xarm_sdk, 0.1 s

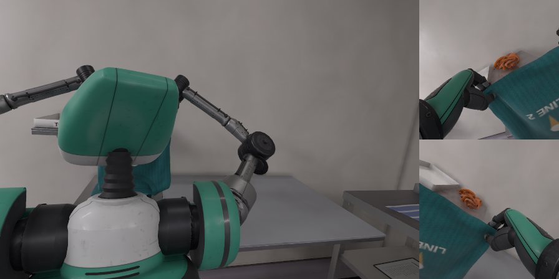R 566 -133 1252, 47 5 -88, 88 -2 47, 3, tips 14 42 122, 19 60 125, 4 60 125, -12 56 122, -28 57 109. L 562 77 1253, 48 -8 -87, -88 -4 -48, 1, tips 20 -43 122, 21 -60 126, 3 -57 125, -13 -51 122, -28 -54 109. Base. Camera -385 -33 1354, 94 -30 -19, -29 -95 9
right.set_servo_cartesian([565.6, -133.3, 1252.0, 152.1, -3.2, 90.2])
right.set_gripper_position(29)
right.move_thumb(14.0, 41.6, 122.1)
right.move_index(19.4, 59.9, 125.1)
right.move_middle(4.2, 59.9, 124.7)
right.move_ring(-12.5, 56.3, 122.2)
right.move_little(-28.0, 56.6, 109.2)
left.set_servo_cartesian([562.0, 77.5, 1252.7, -151.2, -5.1, -90.5])
left.set_gripper_position(7)
left.move_thumb(20.0, -42.9, 122.4)
left.move_index(20.6, -60.5, 125.9)
left.move_middle(3.4, -56.9, 125.1)
left.move_ring(-12.6, -51.4, 121.9)
left.move_little(-28.1, -53.8, 109.4)
base.move(0.0, 0.0, 0.0)

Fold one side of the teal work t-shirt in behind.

right.set_servo_cartesian([565.1, -135.0, 1252.2, 152.1, -3.4, 90.1])
right.set_gripper_position(0)
right.move_thumb(19.1, 68.0, 108.5)
right.move_index(19.6, 41.9, 117.9)
right.move_middle(4.7, 51.4, 120.8)
right.move_ring(-12.2, 54.3, 121.4)
right.move_little(-27.9, 56.5, 109.3)
left.set_servo_cartesian([561.5, 75.8, 1253.2, -151.2, -5.0, -90.5])
left.set_gripper_position(0)
left.move_thumb(19.6, -68.9, 108.5)
left.move_index(20.1, -40.8, 117.6)
left.move_middle(4.3, -47.8, 120.8)
left.move_ring(-12.6, -52.1, 121.9)
left.move_little(-28.0, -53.8, 109.4)
base.move(7.9, 30.3, -1.5)
